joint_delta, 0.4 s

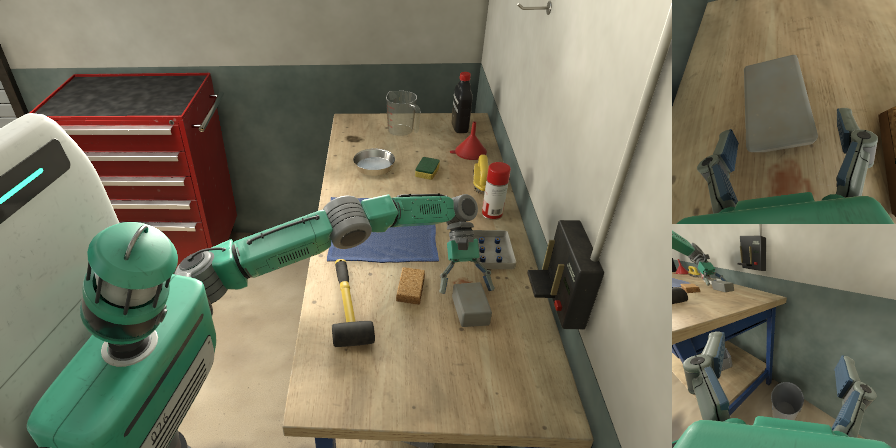R joints 130 85 37 143 -24 14 113, 435 -236 96, 71 69 -13, 68 -72 -12, 116. L joints 110 29 -30 37 61 -94 62, 628 543 36, 23 -68 -69, -95 -33 0, 108. Torso joints 228. Base. Camera 630 -529 1057, -25 76 -61, 96 28 -4

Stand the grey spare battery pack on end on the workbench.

R498499501499498500503500 L491493508509503515493429 B500500500
